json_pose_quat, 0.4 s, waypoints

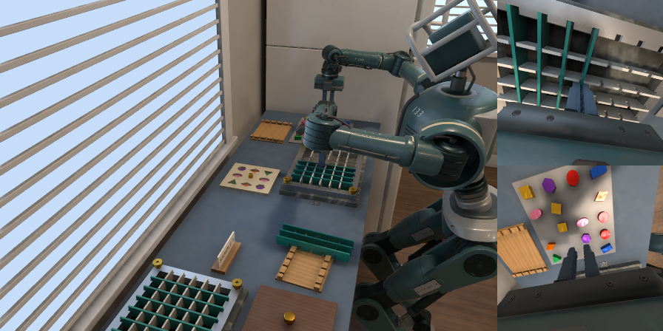R 432 -369 140, 0 0 -100, -100 0 0, 14. L 391 -50 45, 0 0 -100, 0 -100 0, 3. Base. Camera 212 1241 799, 28 -81 -51, -95 -32 -1
{"right": {"position": [0.432, -0.369, 0.140], "rotation": [0.000, 0.706, -0.708, -0.002], "gripper": 0.014}, "left": {"position": [0.391, -0.050, 0.045], "rotation": [0.001, 1.000, 0.001, -0.002], "gripper": 0.003}, "base": [0.000, 0.000, 0.000]}

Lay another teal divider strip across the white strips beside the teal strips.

{"left": {"position": [0.391, -0.050, 0.044], "gripper": 0.015}}
